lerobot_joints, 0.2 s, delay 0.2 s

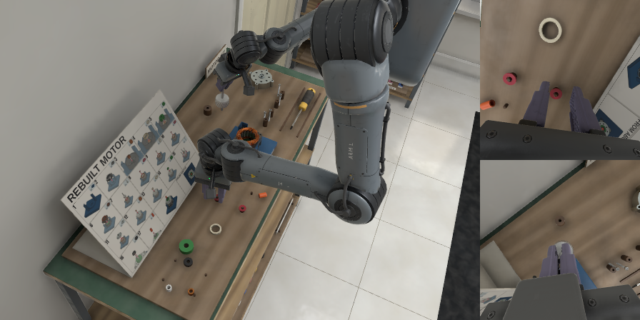R joints 19 22 -69 105 21 -92 71, 403 -66 191, 38 -17 -91, -42 -91 0, 7. L joints -23 5 -4 103 -15 -79 -58, 277 219 63, 0 0 -100, 98 19 0, 32. Torso joints 651. Base. Camera -37 849 1087, 23 -59 -78, -90 -44 6
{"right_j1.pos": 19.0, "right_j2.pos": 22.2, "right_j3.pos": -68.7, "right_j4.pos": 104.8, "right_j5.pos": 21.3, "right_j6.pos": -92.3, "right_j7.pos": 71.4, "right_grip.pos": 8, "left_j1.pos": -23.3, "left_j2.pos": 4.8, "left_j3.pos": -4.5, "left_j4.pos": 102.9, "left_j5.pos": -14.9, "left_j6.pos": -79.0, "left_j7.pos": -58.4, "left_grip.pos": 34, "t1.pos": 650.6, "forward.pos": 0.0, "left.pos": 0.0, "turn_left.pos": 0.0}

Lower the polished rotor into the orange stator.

{"right_j1.pos": 25.8, "right_j2.pos": 21.9, "right_j3.pos": -85.1, "right_j4.pos": 113.1, "right_j5.pos": 18.7, "right_j6.pos": -101.6, "right_j7.pos": 88.1, "right_grip.pos": 0, "left_j1.pos": -23.3, "left_j2.pos": 4.8, "left_j3.pos": -4.5, "left_j4.pos": 102.9, "left_j5.pos": -14.9, "left_j6.pos": -79.1, "left_j7.pos": -58.4, "left_grip.pos": 34, "t1.pos": 650.4, "forward.pos": 0.0, "left.pos": 0.1, "turn_left.pos": 0.0}
